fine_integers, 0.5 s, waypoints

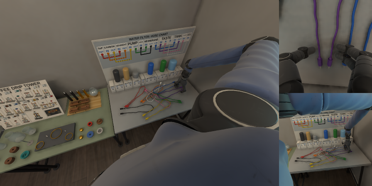R 470 -864 16, 0 0 -100, 98 -22 0, 58, tips 0 -41 166, 15 39 167, -15 39 167. Base. Head -34 52. Camera 116 -54 904, 51 -35 -79, -57 -82 0
46961,-86368,1620,24500,19648,-61,5754,0,-4067,16617,1517,3938,16730,-1517,3936,16720,0,0,0,-6011,9014

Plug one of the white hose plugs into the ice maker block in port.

46966,-86311,1243,24488,19640,-50,5717,0,-4067,16615,1517,3945,16724,-1517,3965,16778,3,-1,-3,-6007,9014
